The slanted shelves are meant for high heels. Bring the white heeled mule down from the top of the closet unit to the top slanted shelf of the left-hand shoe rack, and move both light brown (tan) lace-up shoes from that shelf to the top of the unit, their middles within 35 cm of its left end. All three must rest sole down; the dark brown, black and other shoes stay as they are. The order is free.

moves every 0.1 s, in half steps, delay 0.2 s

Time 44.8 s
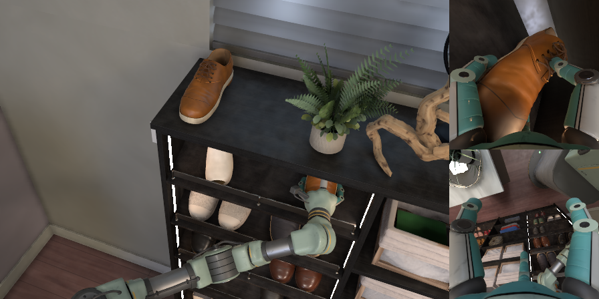C545 R530724299500600500460500592142t500418647i571541647m429541647e516699239 L586749469524506597498400507098t500555647i551472647m450472647e509776411

L491466489
hold
hold
hold
hold
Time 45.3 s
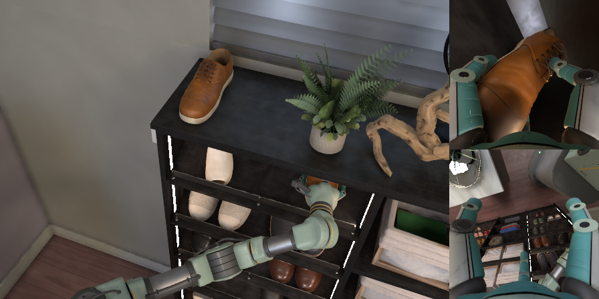C545 R530723299500600500460500592142t500418647i571541647m429541647e516699239 L586742467524508597499400509098t500554647i551472647m450472647e510770409

hold
hold
hold
L490494497
hold
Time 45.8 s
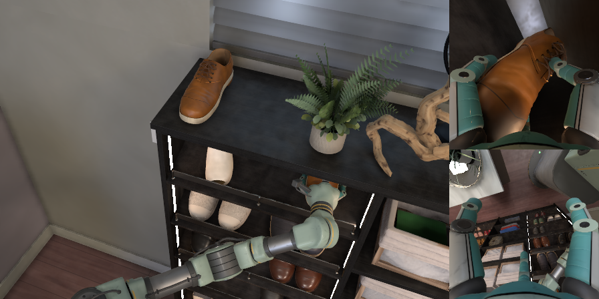C545 R530724299500600500460500592142t500418647i571541647m429541647e516699239 L586742468524508597499400509098t500554647i551472647m450472647e510770409

L492494499
hold
hold
hold
L479496482496498502500e498498504
L462496465492496503500
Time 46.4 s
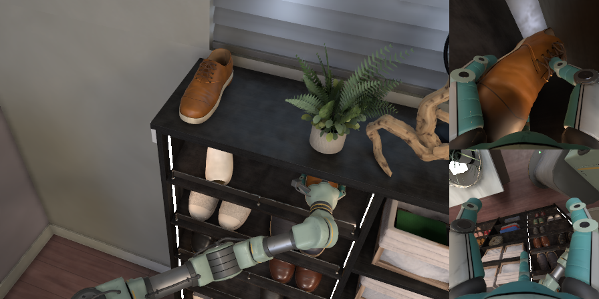C545 R530724299500600500460500592142t500418647i571541647m429541647e516699239 L586742468524508597499400509098t500554647i551472647m450472647e510770409

L446498446492496503500
L436500437496494500500
L431504431500494498500
L429506429502494498500e496542504
L429508427504494496500e499552490
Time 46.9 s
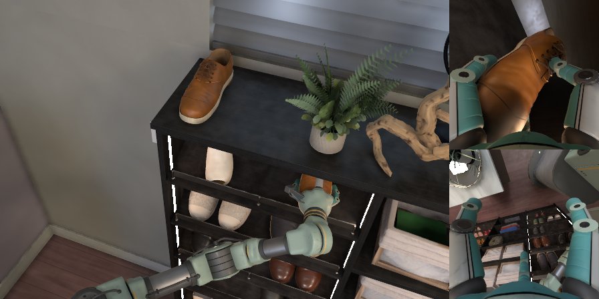C545 R530723299500600500460500592142t500418647i571541647m429541647e516699239 L578742459521513597501401513098t500554647i552472647m450472647e508774412

L429508427506492496500m528519496e509570457
L426512420508492495500e516592421
L418516414508492495500e513598403
L410520409508490495500e505594402
L405518407510490495500e497584408
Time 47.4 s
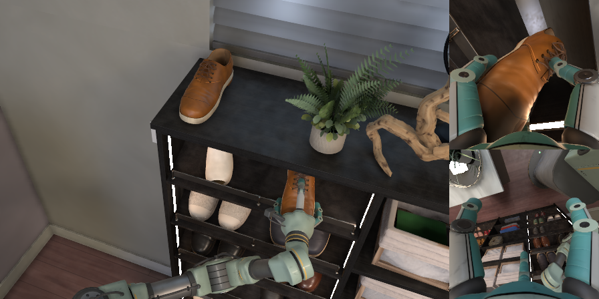C545 R530723299500600500460500592142t500418647i571541647m429541647e516699239 L563744443518509598497401510098t500554647i552472647m450472647e509789406

L403518407510490495500e491576411
L400510408513490493500e488562421
L400494414515492493500e489546431
L402474421519494493500e492530441
L407446431521494493500e501506454
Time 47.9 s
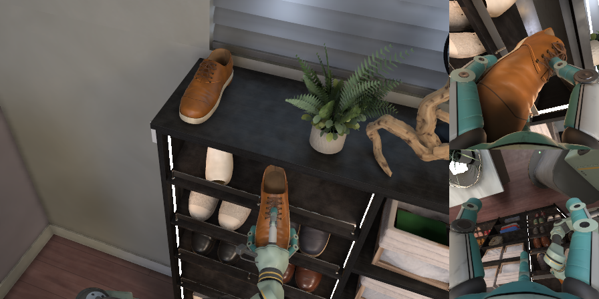C545 R530723299500600500460500592142t500418647i571541647m429541647e516699239 L543748422513501599492400502098t500554647i552472647m450472647e508809384

L414422445521496493500e512478469
L424398464520498495500e525446490
L435386485516500497500e533420514
L449380510510502499500e536398533
L461378533504504500500e533386539
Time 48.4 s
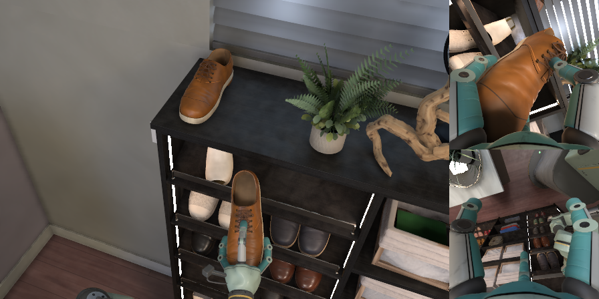C545 R530723299500600500460500592142t500418647i571541647m429541647e516699239 L523736407510487599487402488098t500554647i552472647m450472647e509808374

L476384558498506504500e525386542
L488394579492510505500e517392547
L497406596487510507500e506394559
L502418604485512507500e497400566
L506428611483512509500e489410571
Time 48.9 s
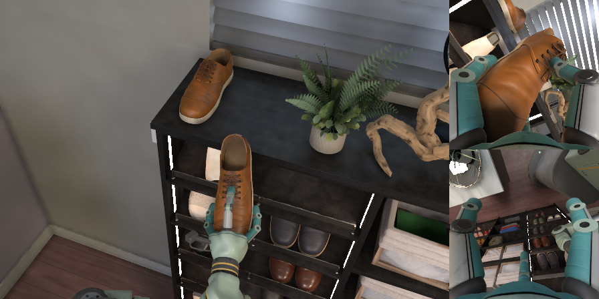C545 R530724299500600500460500592142t500418647i571541647m429541647e516699239 L516710415514486598488402487098t500554647i551473647m450472647e516783381

L509438617481512509500e483418571
L513450621481512511500e477426572
L515456625481512509500e470432578
L515464627479512508500e461438587
L512474629479512508500
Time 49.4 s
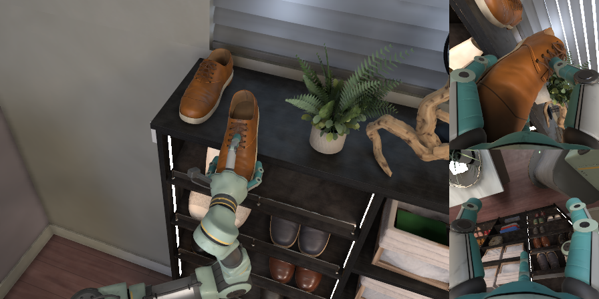C545 R530724299500600500460500592142t500418647i571541647m429541647e516699239 L518695441523502597495400503098t500554647i551473647m450472647e514761395

L512484629479514510500
L514494629481514511500i472520495m527520496
L513500623483512509500
L514508615483510507500
L511512595487508507500
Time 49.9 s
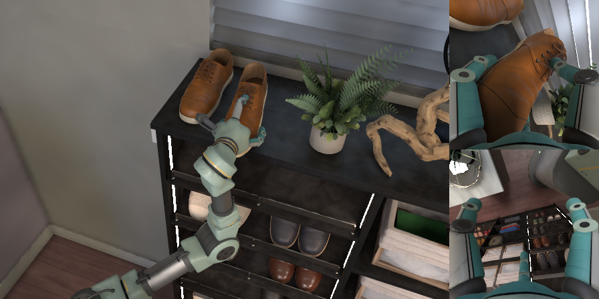C545 R530724299500600500460500592142t500418647i571541647m429541647e516699239 L523690470531521593504402520098t500554647i551473647m449472647e504747413

L509514573490506505500
L507520545
L504524524500502500500
L503526512
L501522508
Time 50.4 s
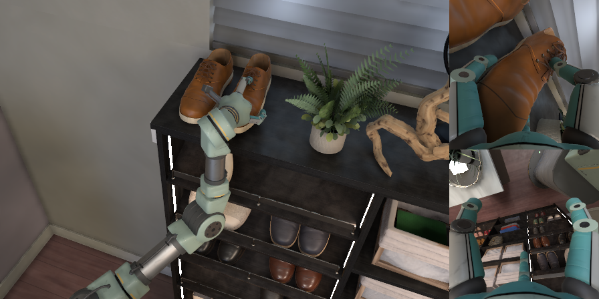C545 R530723299500600500460500592142t500418647i571541647m429541647e516699239 L526693492535533588511405531098t500555647i552473647m449473647e496741423

L500514504
hold
hold
L494496496500500500500
hold
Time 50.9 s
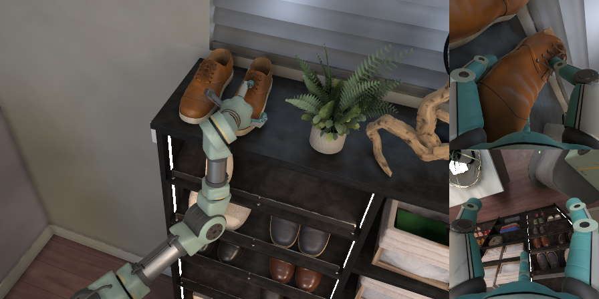C545 R530723299500600500460500592142t500418647i571541647m429541647e516699239 L527698494536532588511405530098t500555647i552473647m449473647e497746425

hold
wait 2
L498496496
L500496494
hold
hold
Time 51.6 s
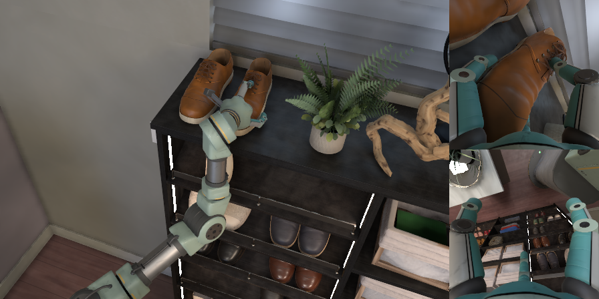C545 R530723299500600500460500592142t500418647i571541647m429541647e516699239 L527699494536533587511405531098t500554647i552473647m449473647e497746425

hold
Lt500482499i474518496m525517497
Lt500491500i488508500m511508500
L496494496t500501500i501500500m499500500
L496492496t500502500i501499500m499499500
L496492498t500503500i502499500m498499500
L496492498t500504500i502499500m498499500
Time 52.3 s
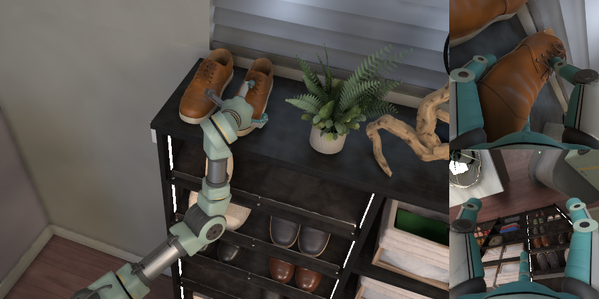C545 R530723299500600500460500592142t500418647i571541647m429541647e516699239 L528698494536533587511405531101t500555647i554472647m448471647e497746424

L496492498t500512500i507495500m493496500
L496492498t500514499i511492499m488492499
Li508493499m490493499
L496494496i502497499m497497499
L489488481i498500500m502500500
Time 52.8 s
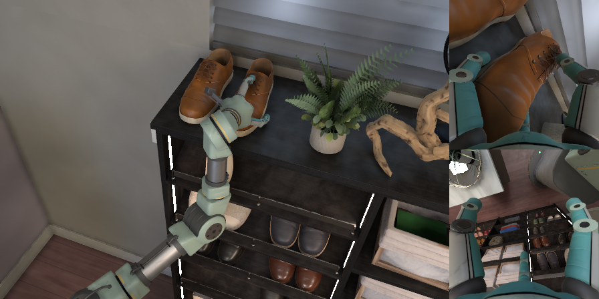C545 R530723299500600500460500592142t500418647i571541647m429541647e516699239 L528697494536532588511405530126t500569647i563465647m437465647e497745424

L483480463e503492492
L473472438e507488484
L464468419
L457464403
L454460394e532466426
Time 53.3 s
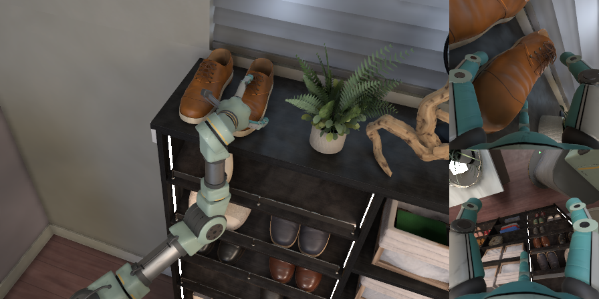C545 R530723299500600500460500592142t500418647i571541647m429541647e516699239 L525694487536532588511405530129t500572646i563464647m437463647e497743423

L454460390e537458400
L456462392
L459468403
L464474419
L472482444
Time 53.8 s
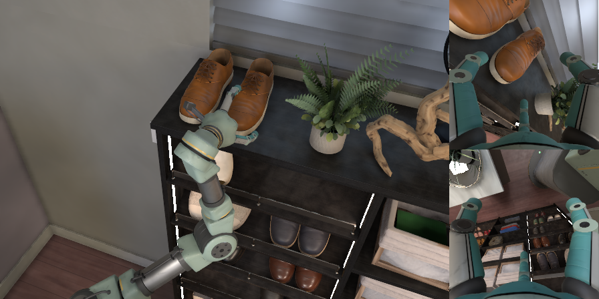C545 R530723299500600500460500592142t500418647i571541647m429541647e516699239 L515685463537532588511405530129t500572646i563464647m437463647e504735405

L479488464
L487494485
L492496495
hold
hold
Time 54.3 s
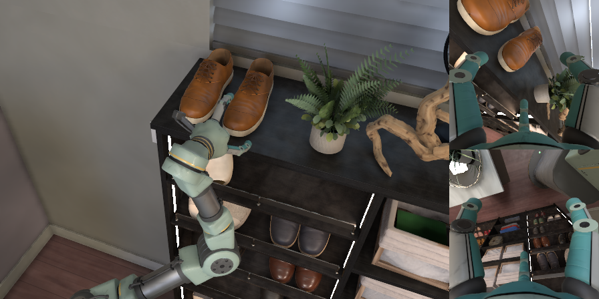C545 R530724299500600500460500592142t500418647i571541647m429541647e516699239 L511682452536532588511405530129t500572646i563464647m437463647e506730392

hold
hold
hold
L494498502
L494498504
hold
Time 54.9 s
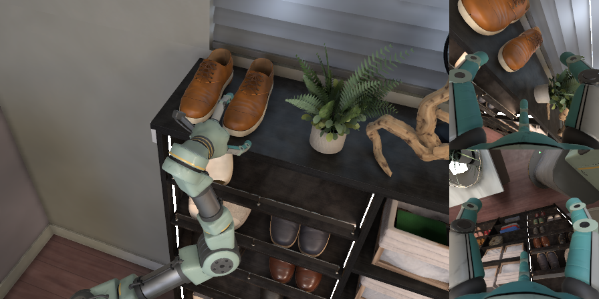C545 R530724299500600500460500592142t500418647i571541647m429541647e516699239 L510682452536532588511405530129t500572646i563464647m437463647e506730392

hold
hold
hold
hold
hold
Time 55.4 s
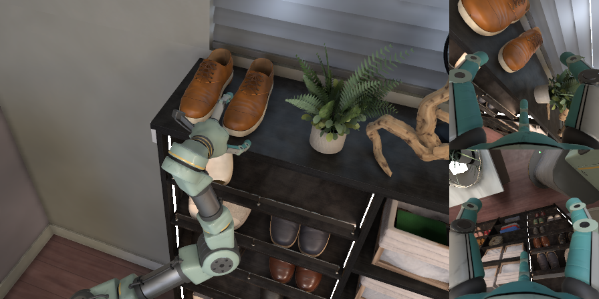C545 R530724299500600500460500592142t500418647i571541647m429541647e516699239 L510682452536532588511405530129t500572646i563464647m437463647e506730392

hold
hold
hold
hold
hold
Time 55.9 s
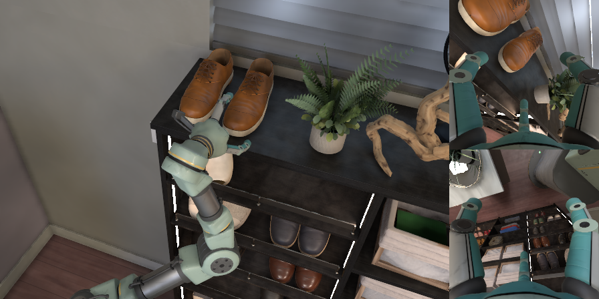C545 R530724299500600500460500592142t500418647i571541647m429541647e516699239 L510682452536532588511405530129t500572646i563464647m437463647e506730392

done
